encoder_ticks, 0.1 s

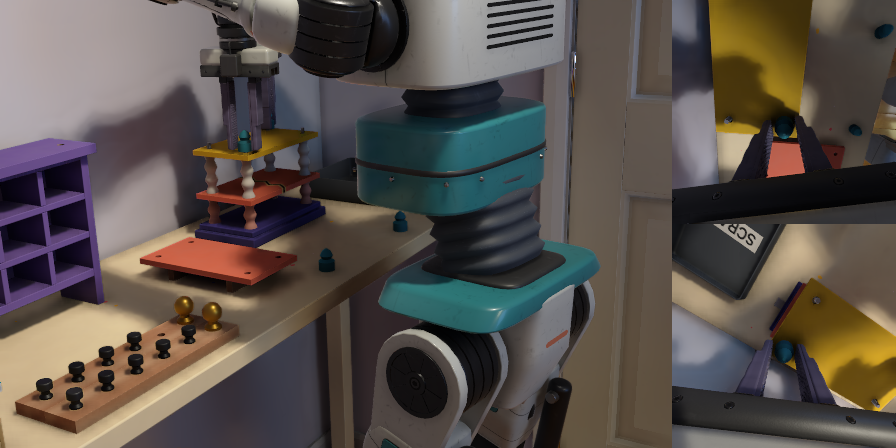R joints 98 21 -102 56 -79 87 1, 603 -179 188, 0 0 -100, -56 83 0, 34. L joints 105 5 -107 75 109 -80 -1, 490 -12 187, 0 0 -100, -92 -39 0, 33. Torso joints 393. Base. Camera -673 1049 510, 64 -71 -29, -75 -66 -4
3168,2285,890,2689,1154,3038,2054,34,3244,2108,834,2902,3285,1143,2035,33,393,0,0,2048

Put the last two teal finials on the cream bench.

3168,2285,890,2689,1154,3038,2053,0,3244,2108,833,2902,3285,1143,2035,0,393,0,0,2048
